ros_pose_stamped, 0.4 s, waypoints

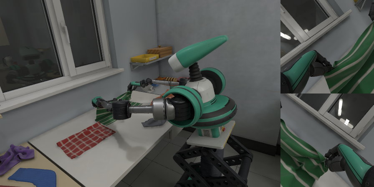R 818 -244 901, 56 22 -80, 74 30 60, 0, tips 14 51 120, 24 58 126, 4 51 124, -13 49 121, -28 51 109. L 819 126 901, 55 -23 -80, -73 34 -60, 0, tips 15 -46 125, 24 -53 127, 2 -46 125, -13 -47 122, -28 -49 110. Base. Camera -257 883 1442, 60 -72 -35, -78 -61 -9
right_pose: {position: {x: 0.8184, y: -0.2442, z: 0.9009}, orientation: {x: 0.529, y: 0.787, z: 0.262, w: 0.179}}
right_gripper: {position: 0.0000}
right_thumb: {thumb_x: 0.0143, thumb_y: 0.0510, thumb_z: 0.1201}
right_index: {index_x: 0.0235, index_y: 0.0579, index_z: 0.1262}
right_middle: {middle_x: 0.0040, middle_y: 0.0508, middle_z: 0.1238}
right_ring: {ring_x: -0.0129, ring_y: 0.0490, ring_z: 0.1214}
right_little: {little_x: -0.0278, little_y: 0.0509, little_z: 0.1094}
left_pose: {position: {x: 0.8187, y: 0.1256, z: 0.9015}, orientation: {x: -0.514, y: 0.798, z: -0.260, w: 0.177}}
left_gripper: {position: 0.0000}
left_thumb: {thumb_x: 0.0154, thumb_y: -0.0463, thumb_z: 0.1245}
left_index: {index_x: 0.0238, index_y: -0.0533, index_z: 0.1266}
left_middle: {middle_x: 0.0024, middle_y: -0.0464, middle_z: 0.1254}
left_ring: {ring_x: -0.0130, ring_y: -0.0471, ring_z: 0.1216}
left_little: {little_x: -0.0279, little_y: -0.0493, little_z: 0.1096}
base: {forward: 0.0000, left: 0.0000, turn_left: 0.000}

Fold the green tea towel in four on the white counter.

right_pose: {position: {x: 0.8541, y: -0.2454, z: 0.9176}, orientation: {x: 0.520, y: 0.757, z: 0.325, w: 0.227}}
right_thumb: {thumb_x: 0.0182, thumb_y: 0.0680, thumb_z: 0.1109}
right_index: {index_x: 0.0200, index_y: 0.0391, index_z: 0.1183}
right_middle: {middle_x: 0.0045, middle_y: 0.0462, middle_z: 0.1215}
left_pose: {position: {x: 0.8553, y: 0.1264, z: 0.9176}, orientation: {x: -0.508, y: 0.767, z: -0.323, w: 0.225}}
left_thumb: {thumb_x: 0.0191, thumb_y: -0.0758, thumb_z: 0.1098}
left_index: {index_x: 0.0187, index_y: -0.0324, index_z: 0.1173}
left_middle: {middle_x: 0.0046, middle_y: -0.0388, middle_z: 0.1212}
left_ring: {ring_x: -0.0130, ring_y: -0.0474, ring_z: 0.1216}
base: {forward: -0.0001, left: 0.0000, turn_left: 0.000}
